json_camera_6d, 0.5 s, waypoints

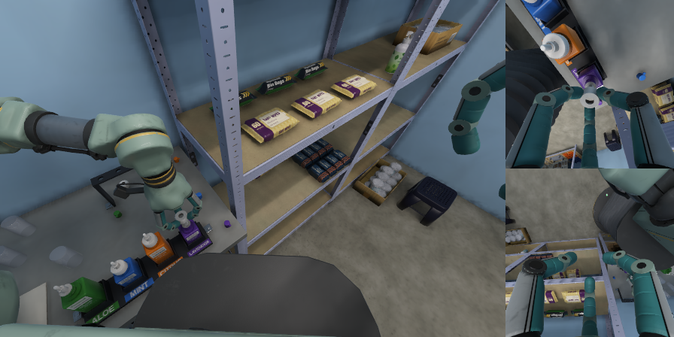R 227 -6 174, 0 65 76, -100 4 -3, 45, tips 0 -31 147, 26 15 146, -26 15 146. L -178 118 496, 0 68 73, -60 -59 54, 23, tips 0 20 146, 17 -9 145, -17 -10 146. Base. Camera 1443, 0 -65 -76
{"right": {"position": [0.227, -0.006, 0.174], "rotation": [0.045, 0.761, -0.648, -0.999, 0.037, -0.027], "gripper": 0.045, "thumb": [0.000, -0.031, 0.147], "index": [0.026, 0.015, 0.146], "middle": [-0.026, 0.015, 0.146]}, "left": {"position": [-0.178, 0.118, 0.496], "rotation": [-0.799, 0.440, -0.409, -0.601, -0.586, 0.543], "gripper": 0.023, "thumb": [0.000, 0.020, 0.146], "index": [0.017, -0.009, 0.145], "middle": [-0.017, -0.010, 0.146]}, "base": [0.000, 0.000, 0.000]}

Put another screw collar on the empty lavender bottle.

{"right": {"position": [0.227, -0.006, 0.174], "rotation": [0.045, 0.760, -0.648, -0.999, 0.036, -0.027], "gripper": 0.045, "thumb": [0.000, -0.031, 0.147], "index": [0.026, 0.016, 0.147], "middle": [-0.026, 0.016, 0.147]}, "left": {"position": [-0.177, 0.123, 0.501], "rotation": [-0.800, 0.440, -0.408, -0.600, -0.586, 0.544], "gripper": 0.008, "thumb": [0.000, 0.005, 0.138], "index": [-0.002, 0.002, 0.134], "middle": [0.003, 0.002, 0.134]}, "base": [0.000, 0.000, -0.001]}
